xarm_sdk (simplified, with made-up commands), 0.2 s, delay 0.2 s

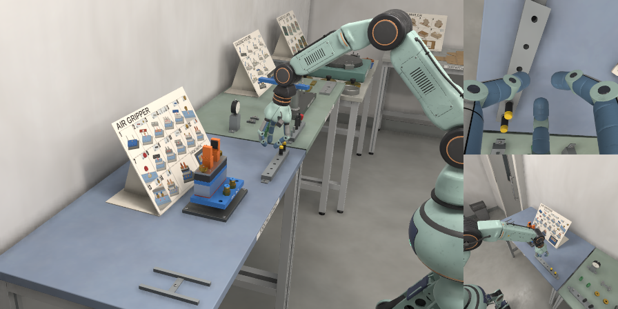R 559 -119 112, 18 -2 -98, 97 -18 18, 27, tips 0 -21 147, 18 11 147, -18 11 147. Base. Camera 164 1418 768, 30 -86 -41, -94 -34 3
arm.set_servo_cartesian([558.7, -119.1, 112.2, 169.8, -0.9, 79.5])
arm.set_gripper_position(159)
arm.move_thumb(0.0, -21.5, 146.6)
arm.move_index(18.2, 10.7, 146.8)
arm.move_middle(-18.2, 11.0, 146.7)
base.move(0.0, 0.0, 0.0)

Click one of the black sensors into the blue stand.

arm.set_servo_cartesian([544.8, -221.0, 101.7, 176.3, -0.5, 78.1])
arm.set_gripper_position(160)
arm.move_thumb(0.0, -20.7, 147.0)
arm.move_index(18.4, 11.0, 146.9)
arm.move_middle(-17.8, 11.6, 146.7)
base.move(-0.1, 0.0, 0.0)
